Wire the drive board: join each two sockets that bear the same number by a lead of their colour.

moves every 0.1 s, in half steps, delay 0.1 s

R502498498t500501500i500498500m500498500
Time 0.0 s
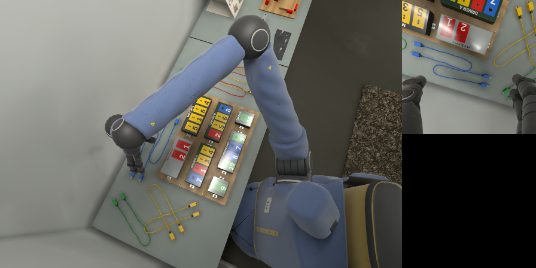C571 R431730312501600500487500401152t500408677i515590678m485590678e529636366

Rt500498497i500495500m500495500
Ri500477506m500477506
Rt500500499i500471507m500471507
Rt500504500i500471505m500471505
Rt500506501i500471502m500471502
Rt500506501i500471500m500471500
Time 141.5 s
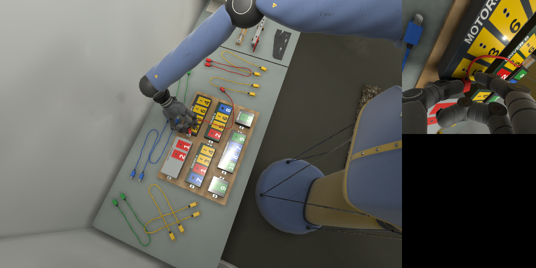C571 R474770348546580462589457517000t500480667i515519678m485474618e529634394

Rt500499499
Rt500500499
Rt500500501
Rt500500501
R504496497500494500500
R505496497500490500500
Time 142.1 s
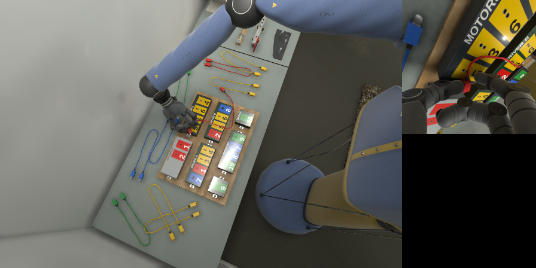C571 R474770348547580462588457518000t500480666i515519678m485474618e529634394

R505496495502492500500t500501499
Rt500501500
Rt500500501
Rt500499501
hold
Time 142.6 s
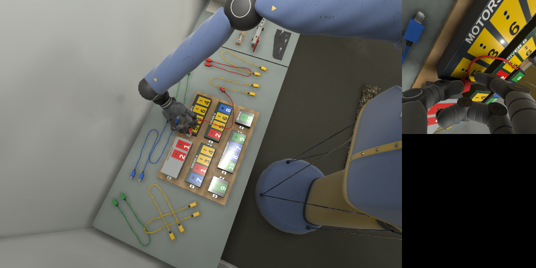C571 R475770348548580465588457521000t500480666i515519678m485474618e528633391

Ri500496500
Ri500491496
hold
Ri500491496
Ri500492496
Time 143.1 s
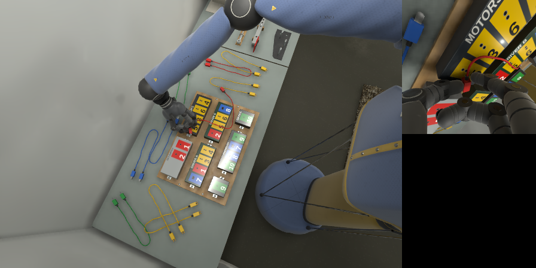C571 R475770348548580465588457521000t500479667i515511675m485474618e528633391

Ri500492497
Rt500501499i500491496
Rt500501499i500492496
Rt500501499i500492496
Ri500492496
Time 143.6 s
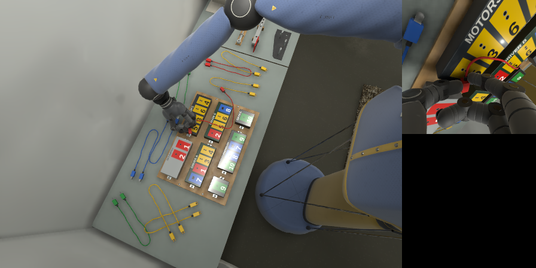C571 R475770348548580465588457521000t500478667i515506673m485474618e528633391

Rt500502499i500492496
Rt500503498i500492496
R502498498
R502496498
R501488496
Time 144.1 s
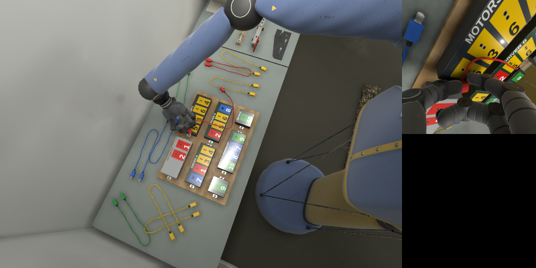C571 R474770348548580465588457521000t500478666i515505672m485474618e527633391

R504478497
R504466497
R504456497
R502450498
R502450498
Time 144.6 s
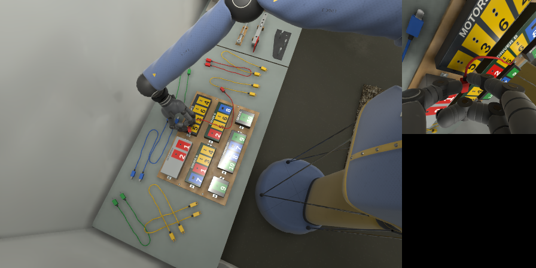C571 R474762348548580465588457521000t500477666i515505672m485474618e528629394

R504466497
hold
hold
hold
R505476497502510498500
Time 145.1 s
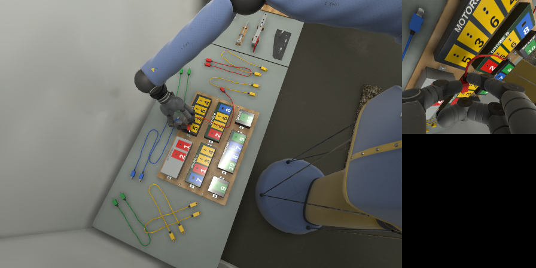C571 R474757348548580465588457521000t500477666i515505672m485474618e528624396

R507452496505524495500
R512448500510538490500
R516460501511548485500
R518470500512554481500
R518476498510556480500
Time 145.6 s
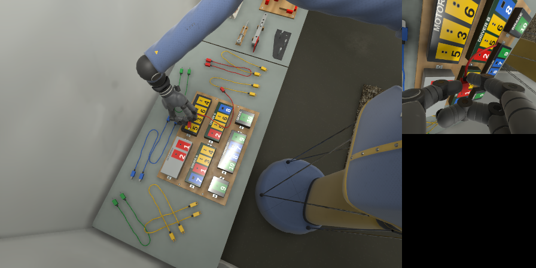C571 R477748348543580458586450492000t500477666i515505672m485474618e534622410

R522482496510556478500
R524484497510554478500
R526486497507554476500
R524490497505554474500t500502501i500496499
R524494497505554473500i500500501
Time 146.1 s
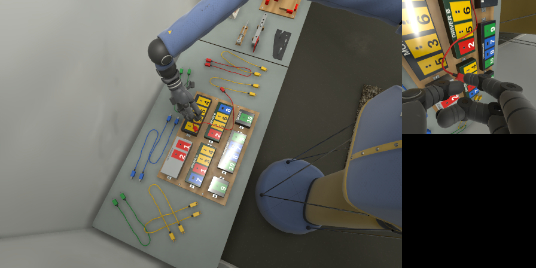C571 R482744348535577446560438450000t500480665i515499669m485474618e547631429

R524494497505552473500
R524496497502552471500t500499501
R524498497502550469500
R524500497499550467500
R522500498499550467500
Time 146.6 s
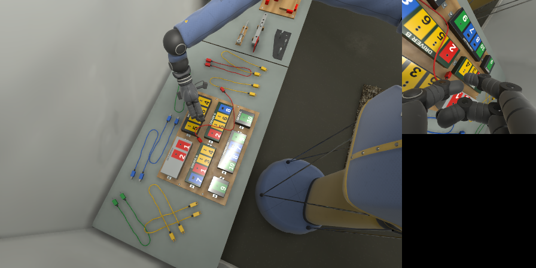C571 R487743348526571435513431429000t500479667i515499670m485474618e561645442

R524502497499548465500
R524502497497546464500
R522506498494546462500
R522508498494546462500e553548520
R522510496494544462500
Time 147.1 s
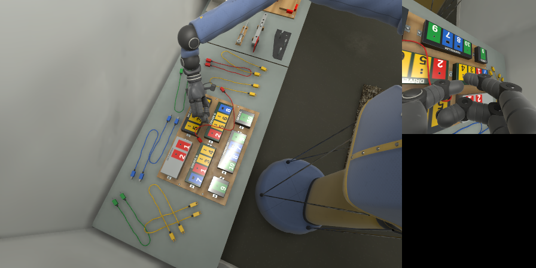C571 R493744348518563425461434435000t500479667i515499670m485474618e576658450

R520512498494542460500
R520516496492542459500
R518518498491542457500
R516522499489538457500
R514524497489538457500
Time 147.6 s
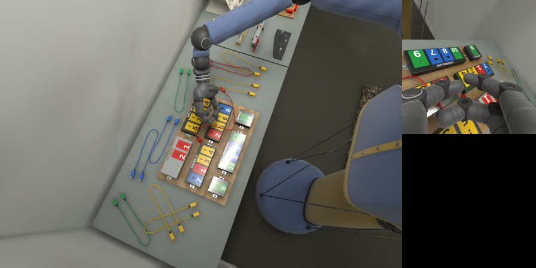C571 R497748347510554417420455461000t500479667i515499670m485474618e589671454

R514528497489536455500
R514530497489534455500
R510538498488530462500
R507542496490524469500
R505542497494512483500
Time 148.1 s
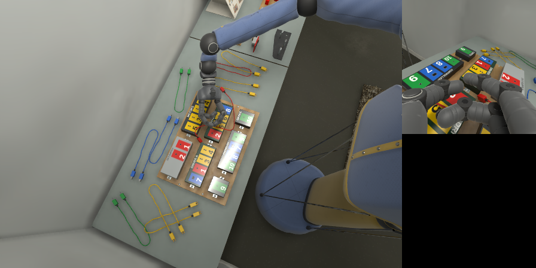C571 R500757347503544410401488491000t500479667i515499670m485474618e600685452

R501536496499504494500
R499522496
hold
hold
hold
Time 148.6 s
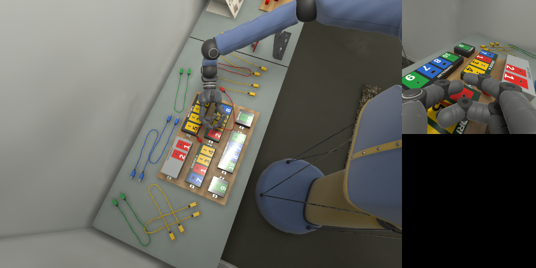C571 R500764347502542409400493494000t500479667i515499670m485474618e601690449

Ri500509504
hold
Ri500509504
Ri500509504
Ri500509504
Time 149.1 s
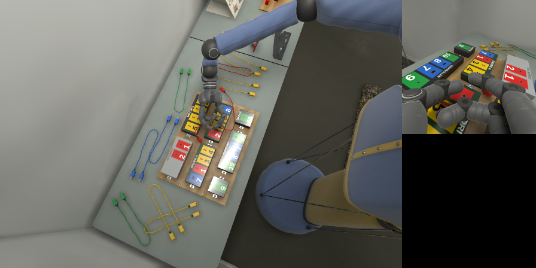C571 R500764347502542409400493494000t500479667i515508674m485474618e601690449

Ri500509503
hold
Ri500504501
hold
hold
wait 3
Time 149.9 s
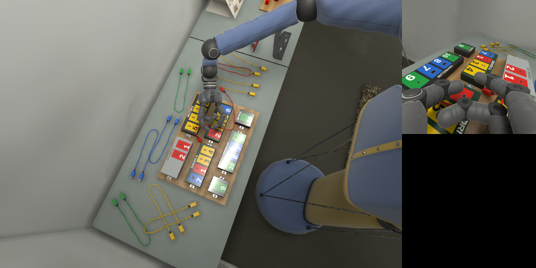C571 R500763347502543410400493494000t500479667i515518678m485474618e601690449

R500498498
hold
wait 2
R502470498e500486510
R502442498e504476518
R502418498e507472523
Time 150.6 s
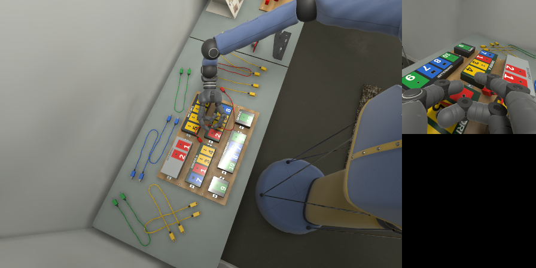C571 R500762347502542409400493494000t500479667i515518678m485474618e601689450

R504412497e506474521
R501414496e504476518
R502426498e501478514
R501442496e500482510
R501456496
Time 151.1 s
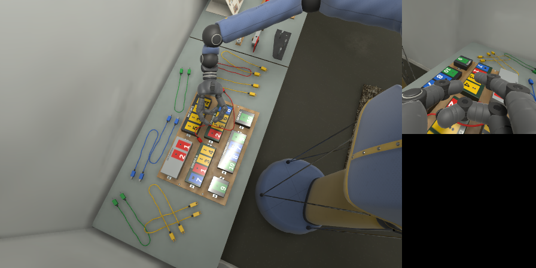C571 R500742347502543410400493495000t500479667i515518678m485474618e603682455

R501476496
R502490498
hold
R502498498
B499500500
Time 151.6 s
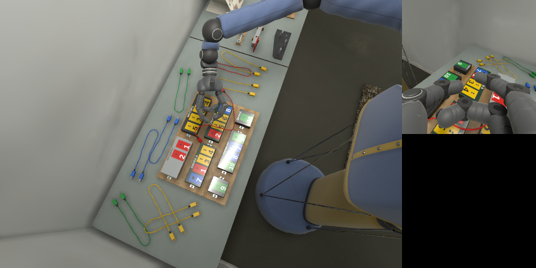C571 R500736347502543410400493494000t500479667i515518678m485474618e603681456

B491500500
B476500500
B460500500
B452500501
B452499501
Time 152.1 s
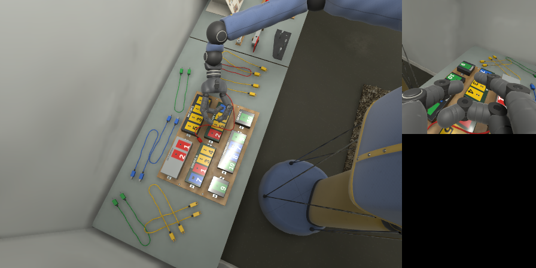C571 R507737344502542409400493494000t500479667i515518678m485474618e612681453

B460499500
B474500499
hold
hold
hold
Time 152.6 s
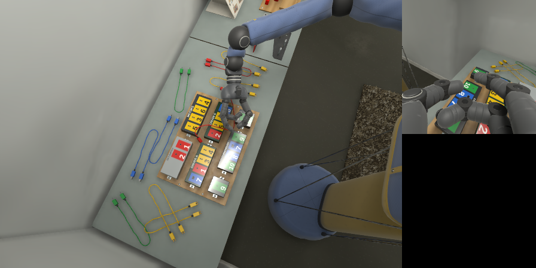C571 R525735337502543410400492495000t500479667i515518678m485474618e627681446

hold
hold
hold
hold
hold
